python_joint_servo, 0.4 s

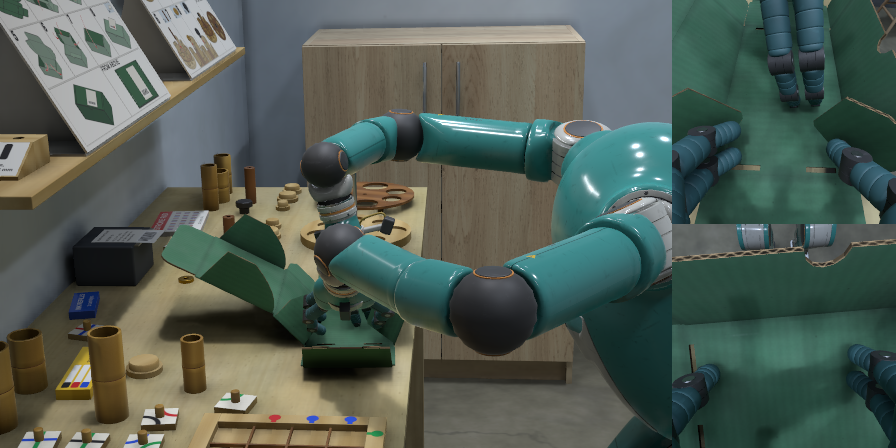R joints 120 46 -73 93 108 -95 -16, 466 -31 20, -25 3 -97, 0 100 3, 101, tips 0 -60 146, 12 58 147, -12 58 146. L joints 97 81 -61 116 -62 50 -130, 483 90 37, 3 -71 -71, -100 -3 -1, 67, tips 0 43 146, 12 -42 147, -12 -42 147. Torso joints 310. Base. Camera 367 1558 635, 8 -95 -29, -100 -8 -3
right.servo_j([2.086, 0.807, -1.274, 1.629, 1.888, -1.653, -0.272])
right.gripper.move(0.101)
right.move_thumb(0.000, -0.060, 0.146)
right.move_index(0.012, 0.058, 0.147)
right.move_middle(-0.012, 0.058, 0.146)
left.servo_j([1.685, 1.419, -1.071, 2.028, -1.081, 0.874, -2.277])
left.gripper.move(0.067)
left.move_thumb(0.000, 0.043, 0.146)
left.move_index(0.012, -0.042, 0.147)
left.move_middle(-0.012, -0.042, 0.147)
torso.move(0.310)
base.move(0.000, 0.000, 0.000)

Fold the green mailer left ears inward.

right.servo_j([2.063, 0.810, -1.279, 1.630, 1.879, -1.631, -0.283])
right.gripper.move(0.086)
right.move_thumb(0.000, -0.047, 0.148)
right.move_index(0.012, 0.058, 0.146)
right.move_middle(-0.012, 0.048, 0.148)
left.servo_j([1.664, 1.459, -1.040, 2.023, -1.038, 0.899, -2.321])
left.gripper.move(0.068)
